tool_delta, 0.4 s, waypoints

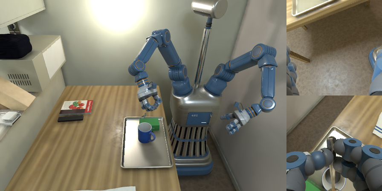R 61 565 739, 40 70 -59, -82 -1 -57, 0, tips 0 -13 108, 15 9 111, -15 9 112. L 479 695 776, -81 58 -1, 15 22 96, 115, tips 0 72 116, 15 -71 117, -15 -71 117. Camera 833, 1 56 83, 100 -2 0

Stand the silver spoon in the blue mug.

R513505522498513504500t500502498i500499499m500499499 L500500500
